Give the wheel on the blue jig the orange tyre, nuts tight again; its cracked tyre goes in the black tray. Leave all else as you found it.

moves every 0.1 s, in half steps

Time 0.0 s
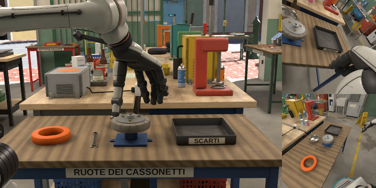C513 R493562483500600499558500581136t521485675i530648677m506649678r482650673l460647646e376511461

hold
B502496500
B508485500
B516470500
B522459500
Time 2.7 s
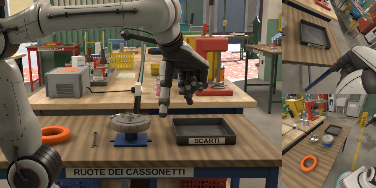C513 R525562479500600499558500581097t522485675i522643678m508562607r486556599l469555587e409511457

R483506544500498500500t500512501i500490500
R474508568500496500500t500516501i500489500
R468510584502496499500t500513500i500490499
R463510592502496499500t500513500i500489500
R462512594502496499500t500513500i500488500
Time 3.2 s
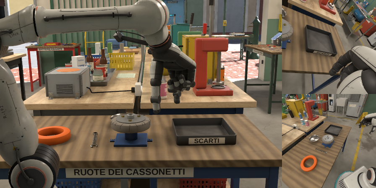C513 R518564497500600499556501583069t522504676i522627678m508562606r486557594l470556585e403513452

R462512594503496498500t500513500i500487500
R462512594504494500500t500511500i500488496
R462512594504494500500t500509496i500488488
R464512596504496500500t500509491i501488480
R464512593504496500500t501510484i502489483
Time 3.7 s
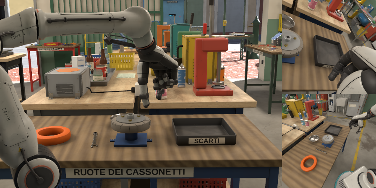C513 R509567523501600499553500585040t522522673i522605666m508562606r486557594l470556585e405513444

R462512594504496500500t500507486i502490490
R462512594503496498500t500504491i501490498
R464512593504496500500t501507493i501489500
R464512593504496500500t502512495i501489500
R464512593504496500500i501494499
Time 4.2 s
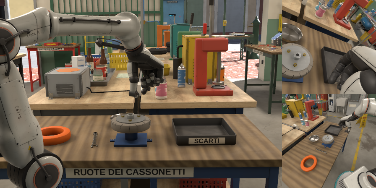C513 R499571549501600500549499587019t523535656i525589657m508561605r486557594l470556585e415511443

R464512593504494500500t501507499i501495500
R466512592504494500500t500506500i500497500
R465512595504496500500t500502500i500499500
R464512596504496500500t500504497i501492496m500500498r500500498l500500498
R465518591504496500500t500501500i500499500m500501500r500500499l500499500
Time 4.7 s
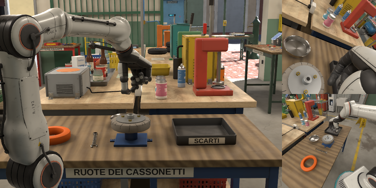C513 R489574575502600501545498589008t524544654i525585656m508561605r486557594l470556585e425509453

R467526587504496500500t500504500
R473548574t501502500i500500501l500500501
R481566552504498500500t501509496i501491495m500500497r500501497l500501497
R488570529t500500501i500500499m500500501r500500501l501500500
R498554508t499500502i499503501r500500501
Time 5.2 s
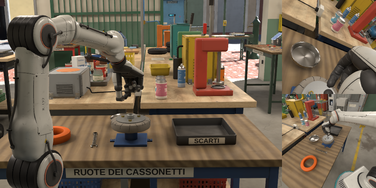C513 R483588592502600502543497590000t525551652i526579654m509562603r486557592l469556583e431510464

R502532499i499506503
Ri500502501m499500501
R501500497
hold
hold
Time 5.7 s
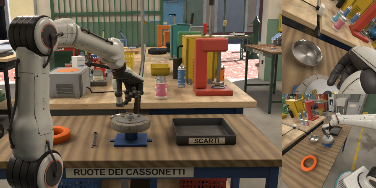C513 R483592592502600504543496590003t524549655i526584657m508562606r486557594l470555585e431510465

hold
R501498497
R500496496
hold
Ri501500500
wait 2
R504518500
R506536501
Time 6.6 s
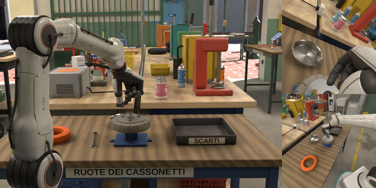C513 R483593592502600504543496590003t524549655i527584657m508562606r486557594l470555585e431510465

R504544500
R503536498
R501528497i499500500m501500500
R499520498
R499508498
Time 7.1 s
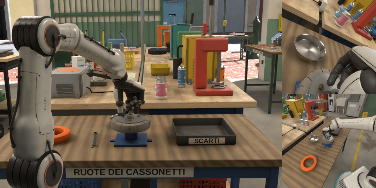C513 R483603592502600504543496590003t524549655i526584657m509562606r486557594l470555585e432510467

R501502497i499500500
hold
hold
R500510500
R501520502
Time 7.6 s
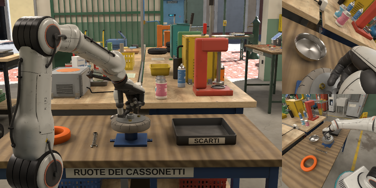C513 R483605593502600504543496590003t524549655i525584657m509562606r486557594l470555585e432510468

R500516500
hold
Rt501500500
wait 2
R500498488
R496494482
R483494492t500499501
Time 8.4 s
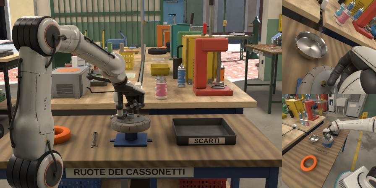C513 R483605591502600504543496590003t525549654i525584657m509562606r486557594l470555585e432510467

R472496508
R465498515
R461500520
R483502525i501495498
R507498531501498502500
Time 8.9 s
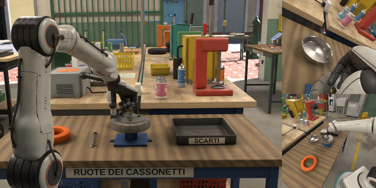C513 R476605596502600504543496590004t525548655i525585657m509562605r486557594l470555585e432511469

R525496513i500499500
R530496488
R534496479t500501499
R537498477t496501499
R522500467t493504498
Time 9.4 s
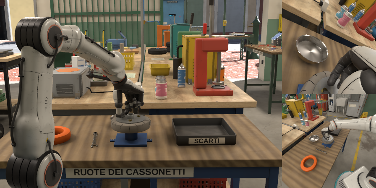C513 R482605595502600504543496590005t527546656i525584657m509562605r486557594l470555585e433511470

R491502463
R475498483t499501500
R470496509t501500500
R465500520
R459502521
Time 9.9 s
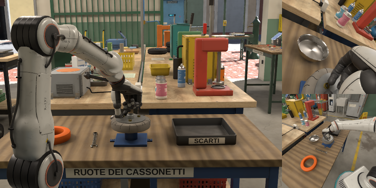C513 R481604592501600505543495590004t524549654i525587658m509562606r486557594l470555585e431510467

R480502524i501496498
R507496531
R525496513
R530498488i499500500
R536498478
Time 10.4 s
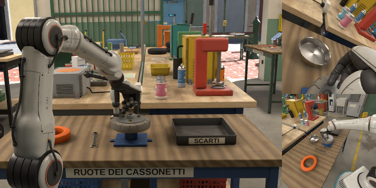C513 R479604598501600504543496590002t527550654i526584656m509562605r486557594l470555585e433511471

R537498477
R524500466t492500500
R498502463500500500500t494502499
R478498483t499500500
R470498509
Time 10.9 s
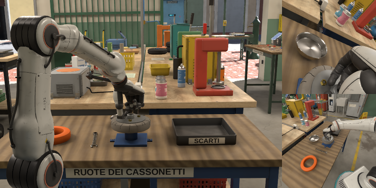C513 R482604591502600505543495590003t523549654i525585657m509562605r486557594l470555585e432510466

R467500519t501500500
R458502519i500498499
R482500523
R507496531i501497498
R526498515i500499499
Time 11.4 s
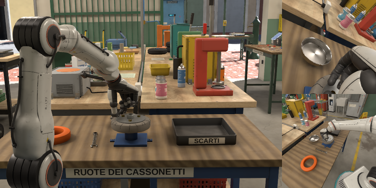C513 R477604598502600504543496590004t524549654i525585657m509562605r486557594l470555585e432511470

R530498488i500499500
R534496479
R537498477
R524500466t492502500
R496502463t496502500
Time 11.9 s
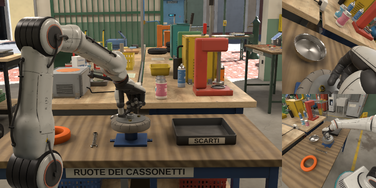C513 R484605593501600504543496590004t524548655i525585657m509562605r486557594l470555585e433511468

R475498483t499501500
R469498507t501500500
R467500519
R459502521
R480502524i501496498
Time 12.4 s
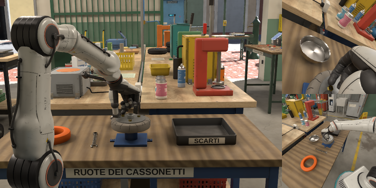C513 R477604594502600504543496590004t524549655i525587658m509562606r486557594l470555585e431510467

R507496531
R525496513
R530498488i499500500
R534498479
R537498477t494499500
